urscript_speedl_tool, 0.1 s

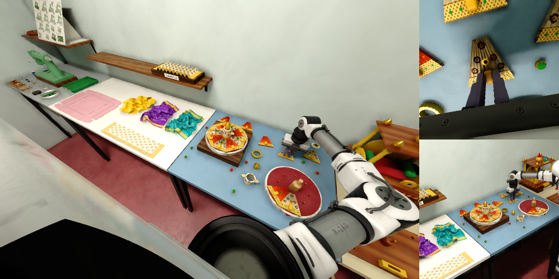R 425 622 451, 0 100 1, 89 1 -45, 14. Base. Camera 1445, 0 74 67, 100 0 0

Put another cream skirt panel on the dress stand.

speedl(in_tool([0.000, 0.000, 0.000, 0.00, 0.00, 0.00]), a=5)
rq_move(255)
set_base([0.000, 0.000, 0.00])
